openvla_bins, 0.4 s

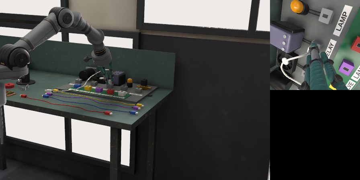R -150 -59 1893, 17 71 68, 60 47 -64, 27. Base. Camera 555, 3 -96 -29

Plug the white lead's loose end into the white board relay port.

119 79 90 128 129 129 53 128 128 128
